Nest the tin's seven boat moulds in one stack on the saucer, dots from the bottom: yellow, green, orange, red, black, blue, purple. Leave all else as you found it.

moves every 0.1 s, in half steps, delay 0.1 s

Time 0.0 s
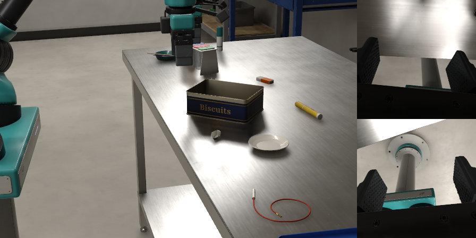C521 R500597597499600500510500400094 L507613715499600500510500401094

hold
R502502506500504502500 L500500504
R506506518500512506500 L498500508
R511512538500518510500 L496500518
R519518560500520514500 L493500528
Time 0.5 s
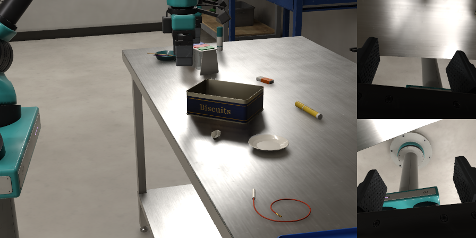C521 R500598600496600500504500400094 L507613716499600500510500401094

R524524579500520514500 L491500538
R528526589502520512500 L491500544
R530528593502520512500 L489500546
R530528595502520512500 L489500546
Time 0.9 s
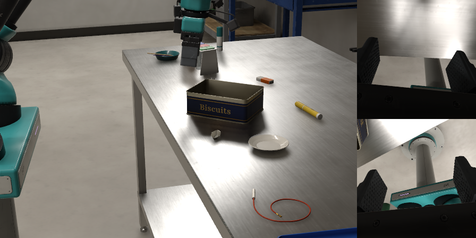C521 R506603617487599502489500401094 L505613725499600500510500401094

R530528593502520512500 L489500544
R530528593504520512500 L491500540
R530530595506520512500 L493500530
R530528595506518512500 L496500520
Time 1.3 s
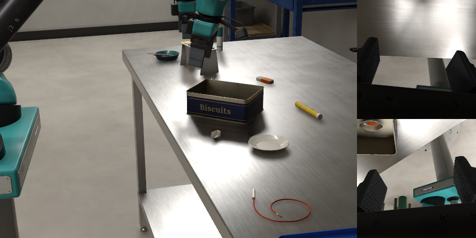C521 R512610638478597506474500404094 L503613734499600500510500401094

R528526591504518512500 L498500510
R526524585506520512500
R520518566506520510500
R515514544506520510500 L500500500
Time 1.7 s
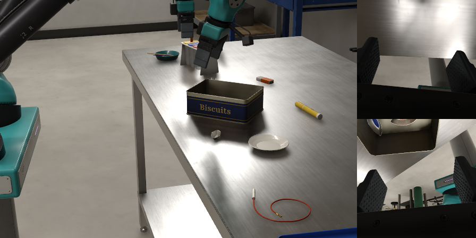C521 R518615659469594514459500409094 L502613736499600500510500401094

R507506522506514508500
R504502508
R500500502
R498500500500500500500
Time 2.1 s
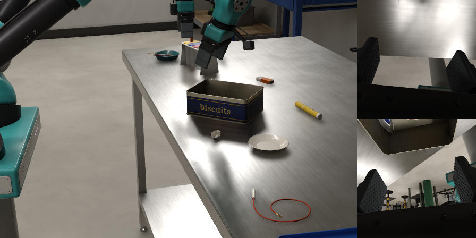C521 R519616662467593518453500412094 L502613736499600500510500401094

hold
R502502498498494498500
R508506498496484492460
R514516500494474490460
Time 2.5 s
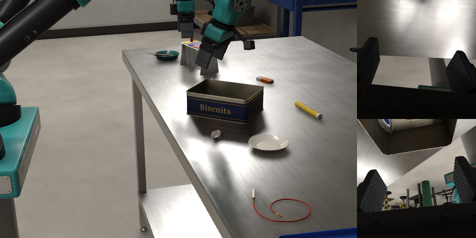C521 R519617661468593516456500410093 L502613736499600500510500401094

R524526503494470488460
R534538505496470488460
R540546507496470486461
R538550505496470486500
